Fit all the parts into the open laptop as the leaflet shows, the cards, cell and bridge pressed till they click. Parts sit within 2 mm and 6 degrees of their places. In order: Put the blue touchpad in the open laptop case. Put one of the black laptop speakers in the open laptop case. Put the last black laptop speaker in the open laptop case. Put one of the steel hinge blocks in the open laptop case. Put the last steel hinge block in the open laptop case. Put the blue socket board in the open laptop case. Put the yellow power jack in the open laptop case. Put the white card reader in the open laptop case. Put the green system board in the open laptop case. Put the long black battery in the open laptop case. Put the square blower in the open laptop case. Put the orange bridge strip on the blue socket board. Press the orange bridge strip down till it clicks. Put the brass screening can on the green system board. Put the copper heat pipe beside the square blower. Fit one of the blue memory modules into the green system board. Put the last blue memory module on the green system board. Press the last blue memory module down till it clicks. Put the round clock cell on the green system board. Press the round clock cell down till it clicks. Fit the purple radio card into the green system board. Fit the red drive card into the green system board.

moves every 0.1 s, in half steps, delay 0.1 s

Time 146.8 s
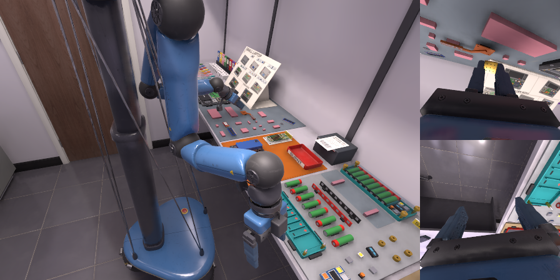C535 R541627317516597480577500563094e484600386 L548635528563566541441506580023e433595485

L472500564486438487500
L471498562486440487500
L470500560486440487500
L470502560486440487500
L470502560486440485500
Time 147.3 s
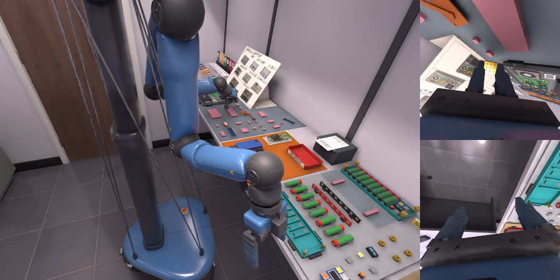C535 R541627317516597480577500563094e484600387 L540635545540566564409524533023e438596485

L469500558483440484500
L470502556481440485500
L471502553481442485500
L471502553481442485500
L471502553480442483500
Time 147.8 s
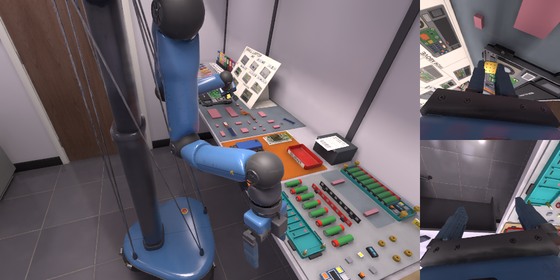C535 R541627317516597480577500563094e484600387 L531635561513573567411539474023e451599487

L470502551478444484500
L472502550478446484500
L474502549477446482500
L474504549476444483500
L474504549476444483500
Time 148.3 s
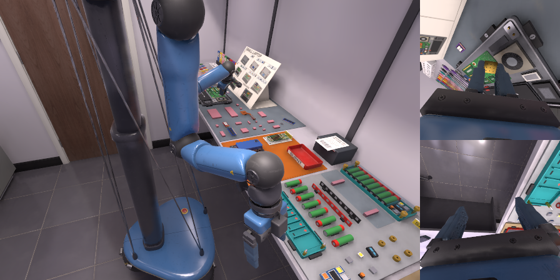C535 R541627317516597480577500563094e484600386 L523636575493586551446540426023e465599495

L476502546475448481500
L479502542472448481500
L482500539472448481500
L484500535473448482500
L487502527473452482500
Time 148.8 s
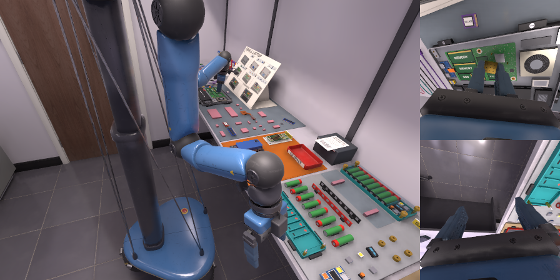C535 R541627317516597480577500563094e484600386 L517637588491598519503519402023e477596513

L490502521476458483500
L494510514479466486500
L497516511486476489500
L498516505493486495500
L499514503
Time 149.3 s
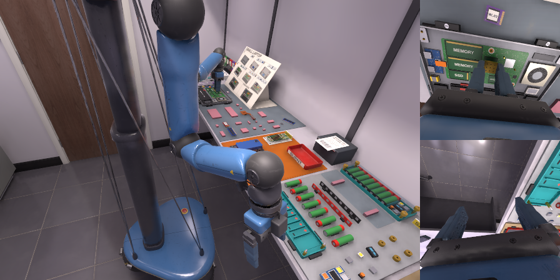C535 R541627317516597480577500563094e484600386 L515640592500600500532501405023e478593522

L500508500500500500500
hold
hold
L500502500
L500504500
L499506498
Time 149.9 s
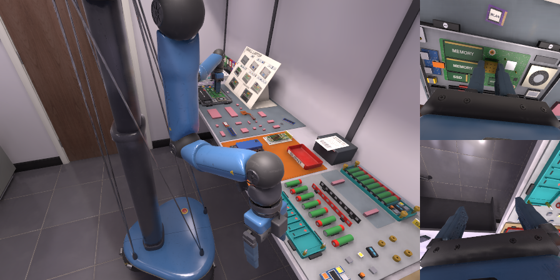C535 R541627317516597480577500563094e484600387 L516642592500600500533500405023e478593522

L501508497
L502506499
L500504500
hold
hold
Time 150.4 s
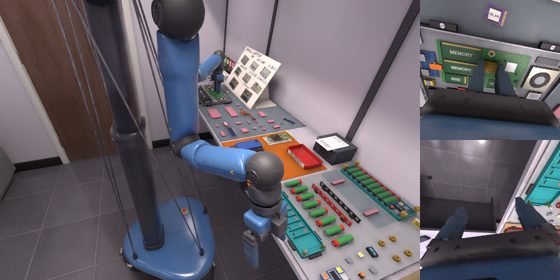C535 R541627317516597480577500563094e484600387 L516643592500600500532501405023e478593522

L500502500
hold
hold
hold
L500498500500500500504
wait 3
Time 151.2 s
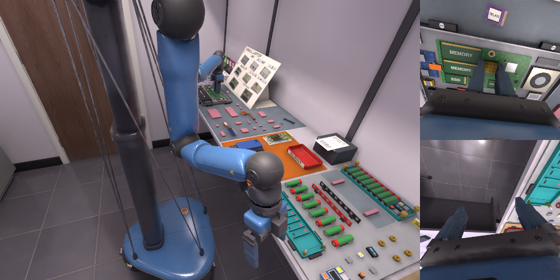C535 R541627317516597480577500563094e484600387 L516644592500600500532501405023e478593522

hold
hold
hold
L500490500
L501480497500502500500
L507472487500508500500
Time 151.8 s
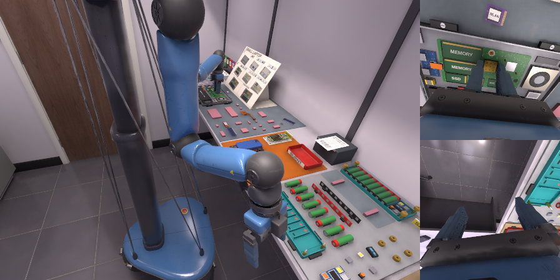C535 R541627317516597480577500563094e484600387 L516642592500600501532501405027e478593522

L515472472500518500517
L525480453500532500500
L535492437498542501500
L543498422498552501500
L549500412499560498500
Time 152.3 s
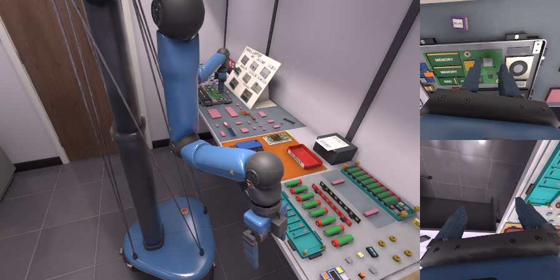C535 R541627317516597480577500563094e484600387 L522637580500600500505500400043e478595517

L551500406499562498500
L551500406500564500500
L552500408500564500500
L552500408498562501500
L552500408498562501500
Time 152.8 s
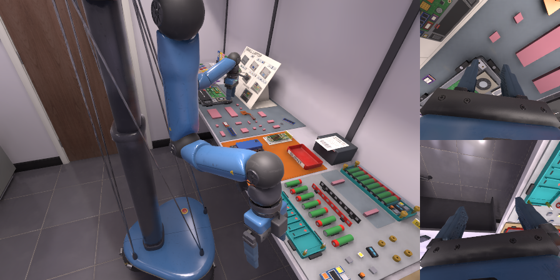C535 R541627317516597480577500563094e484600387 L537637554500600501446501416044e477597505

L552500408499562498500
L549500412499558498500
L545500421497552499500
L536504439498542501500
L525510456500530500500
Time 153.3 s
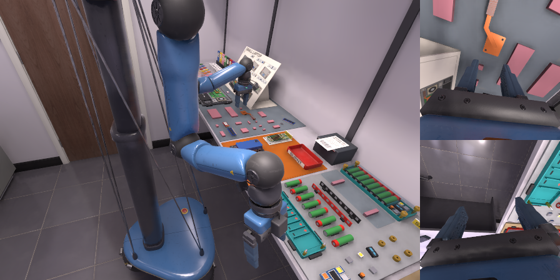C535 R541627317516597480577500563094e484600387 L551638529500600500409500459044e479597499

L514512475499518498500
L506512490
hold
L500502500500500500500
hold
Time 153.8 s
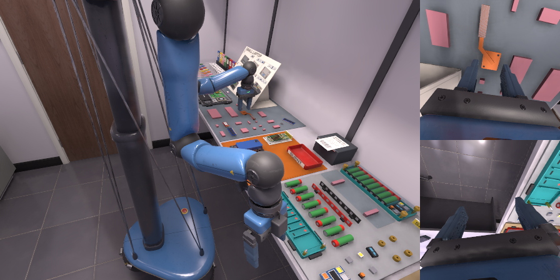C535 R541627317516597480577500563094e484600387 L553640526500600500406500467044e479597499

hold
L500502500
L500508500
L500512500
L500514500
L498510501
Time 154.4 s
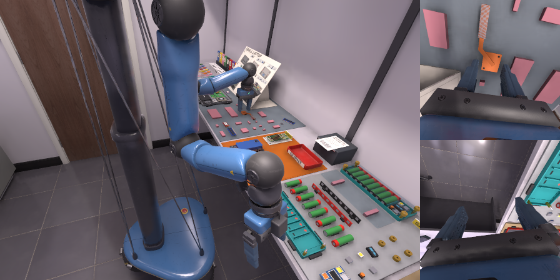C535 R541627317516597480577500563094e484600386 L553642526500600500406500467044e479598498

L498506501
L500504500
L500506500
L500504500500502500500
L500502500
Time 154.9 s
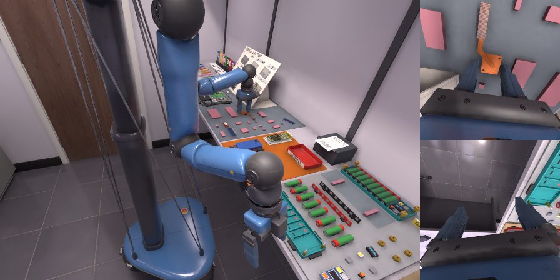C535 R541627317516597480577500563094e484600387 L553644526500600500406500467044e479598498

hold
hold
L500500500500500500487
hold
hold
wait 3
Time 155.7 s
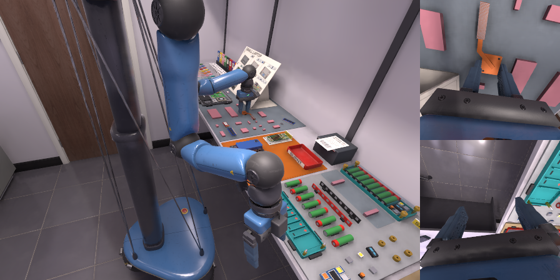C535 R541627317516597480577500563094e484600387 L553644526500600500405500468033e479598498

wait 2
L500490500
L498480501
L494470510
L487468522
L479476538
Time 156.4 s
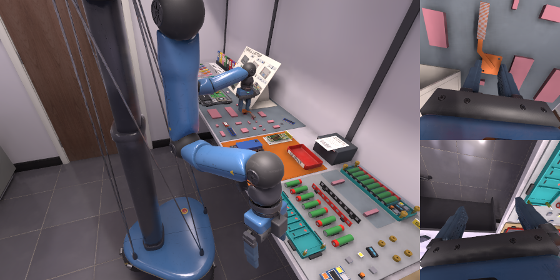C535 R541627317516597480577500563094e484600387 L552640527500600500405500468033e479598499

L471488553
L462496571
L456500581
L452500585
L453498587
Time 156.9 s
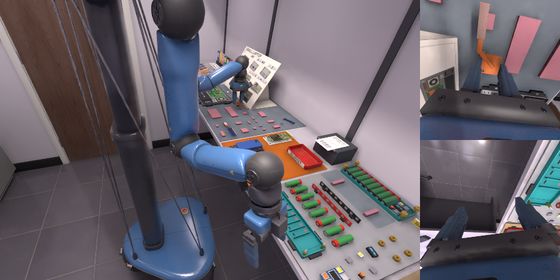C535 R541627317516597480577500563094e484600386 L542637545500600500405500468033e477597503

L453498587
L453500587
L453500587
L454500586
L457502578
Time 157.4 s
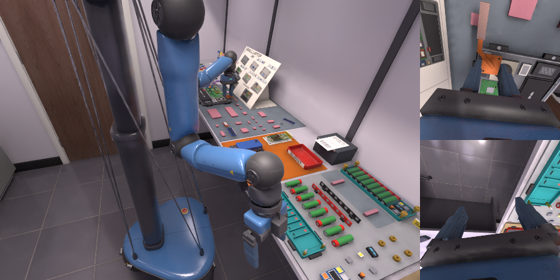C535 R541627317516597480577500563094e484600386 L529637569500600500405500468033e478596512

L463504568
L471512553
L481518537
L489518519
L496512509500498500500
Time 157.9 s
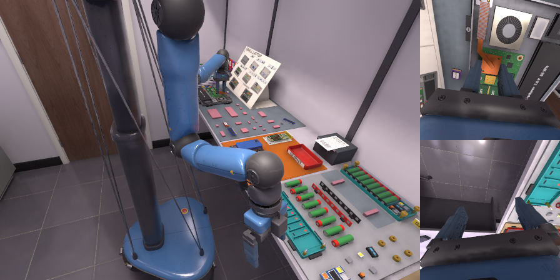C535 R541627317516597480577500563094e484600386 L521640584500600500405500468033e478594518

L498506501
hold
hold
hold
L500502500
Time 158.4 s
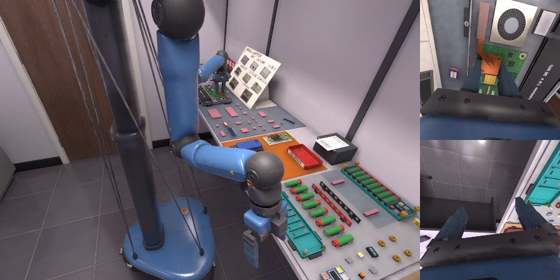C535 R541627317516597480577500563094e484600387 L520642585500600500406500467033e478594518

L500504500
L500504500
L498504501
L497504499
L499506498
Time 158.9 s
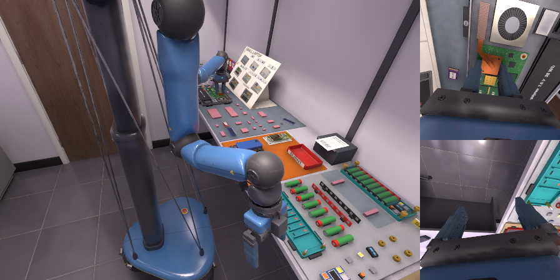C535 R541627317516597480577500563094e484600387 L520643585500600500406500467033e478594518

L500506500
hold
L500500500500500500497
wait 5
L500500500500500500504
hold
hold
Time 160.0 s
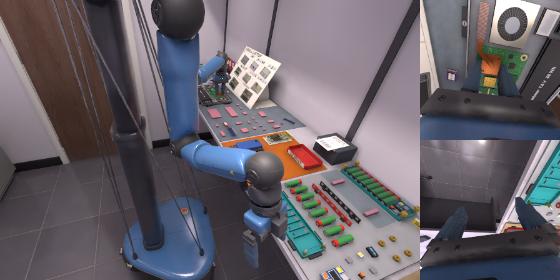C535 R541627317516597480577500563094e484600387 L520644585500600500406500467034e478594518

hold
L500500500
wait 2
L500490500
L501478497
L501470484
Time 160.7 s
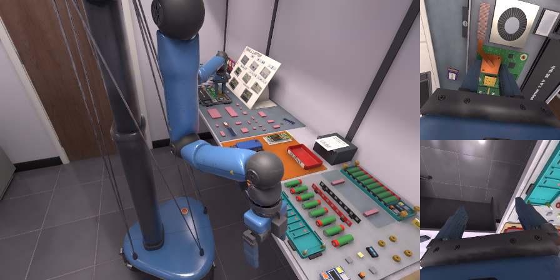C535 R541627317516597480577500563094e484600387 L520643585500600500406500467037e478594518

L501468468500500500483
L504478446
L507490427500502500500
L510498410
L511500398
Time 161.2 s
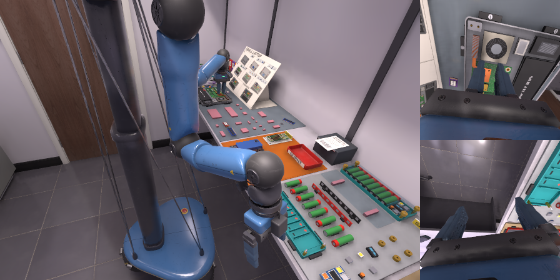C535 R541627317516597480577500563094e484600387 L522637571500600500405500468020e475596511

L511500393
L511500393
L509502394500502500500
L511502393
L511500393
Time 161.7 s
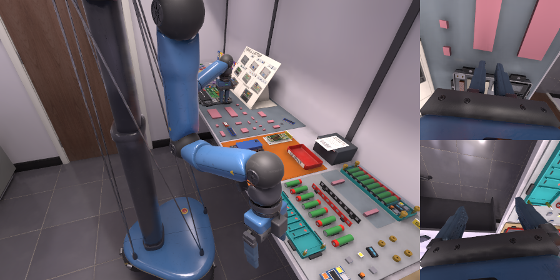C535 R541627317516597480577500563094e484600387 L524637541500600501405500469020e465599495

L512500395497502499500
L512500395
L511500393
L512502393
L512502393
